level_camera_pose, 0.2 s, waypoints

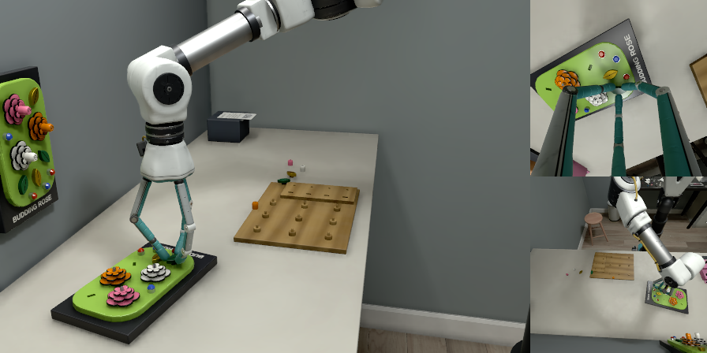R -159 433 787, 0 100 0, 99 0 17, 15, tips 0 -14 198, 11 6 199, -13 8 198. Base. Camera 1260, 0 35 94, 100 1 0
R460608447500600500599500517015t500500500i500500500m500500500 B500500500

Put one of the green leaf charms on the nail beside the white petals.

R460609447500600500599500516000t499505498i492497498m511494496
